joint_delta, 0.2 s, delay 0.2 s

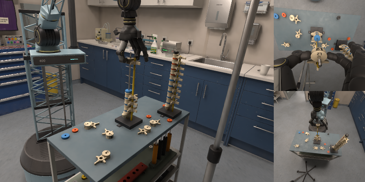R joints -16 30 12 89 -3 59 -83, 708 313 357, 0 8 -100, -35 93 7, 41, tips 0 -34 158, 30 95 176, 0 30 160, -30 95 176. Torso joints 570. Camera 1521 -140 557, -79 49 -36, 50 86 6

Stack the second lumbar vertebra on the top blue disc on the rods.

R502452496629483277507486t500505499i500500500m500492497r500500500
